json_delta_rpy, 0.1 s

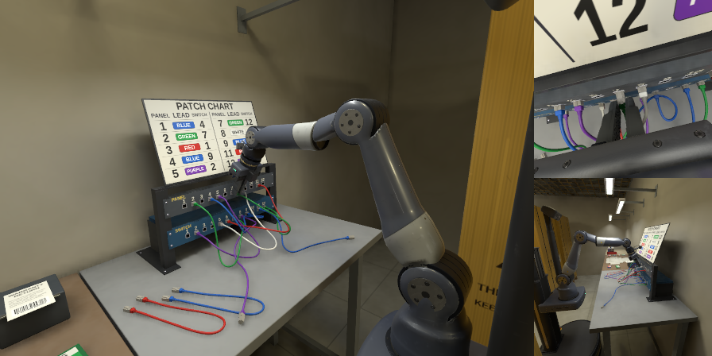R 681 -14 1044, 51 3 -86, 4 -100 -1, 10. Base. Camera -25 585 1298, 66 -71 -22, -74 -68 -3

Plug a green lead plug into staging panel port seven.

{"arm": {"position": {"x": 3.5, "y": 1.0, "z": 0.8}, "rotation": {"roll": -0.1, "pitch": 0.7, "yaw": -0.7}, "grip": 0.00}}
